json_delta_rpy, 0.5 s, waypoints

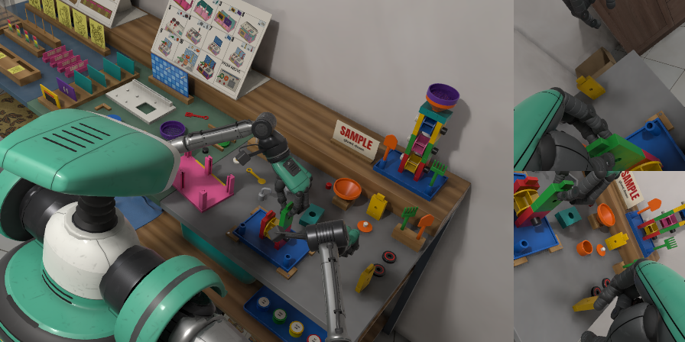R 440 -312 193, 10 -24 -97, 91 42 -1, 14, tips 15 26 124, 15 68 126, 6 43 74, -9 40 66, -21 39 59. L 535 -125 154, 2 -5 -100, -2 100 -5, 9, tips 16 -35 124, 24 -58 125, 6 -58 125, -10 -42 56, -22 -42 51. Base. Camera -253 -555 1079, 61 42 -67, 64 -76 10

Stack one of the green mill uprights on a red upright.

{"right": {"position": {"x": -0.1, "y": 0.1, "z": -0.2}, "thumb": {"thumb_x": -0.1, "thumb_y": -0.1, "thumb_z": 0.0}, "index": {"index_x": -0.4, "index_y": -0.1, "index_z": -0.2}, "middle": {"middle_x": -0.4, "middle_y": 0.2, "middle_z": -0.3}, "ring": {"ring_x": 0.0, "ring_y": -0.1, "ring_z": 0.0}, "little": {"little_x": -0.7, "little_y": 0.1, "little_z": -0.6}}, "left": {"position": {"x": 0.0, "y": 0.9, "z": -1.2}, "grip": 0.13, "thumb": {"thumb_x": -0.3, "thumb_y": 1.9, "thumb_z": 0.4}, "index": {"index_x": -0.1, "index_y": -2.3, "index_z": 0.3}, "middle": {"middle_x": -0.1, "middle_y": -2.3, "middle_z": 0.2}, "ring": {"ring_x": 0.0, "ring_y": -1.0, "ring_z": -1.0}, "little": {"little_x": 0.4, "little_y": 0.0, "little_z": -0.1}}}
